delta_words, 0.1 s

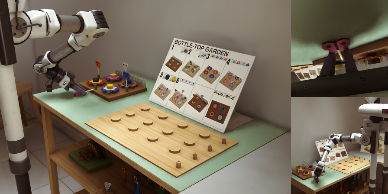R -288 586 1552, 75 63 18, -23 0 97, 20. Base. Camera 601, 0 37 93, 100 0 0

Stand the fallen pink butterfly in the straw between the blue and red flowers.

R right 1 tipaway 0 close 20 B500500500
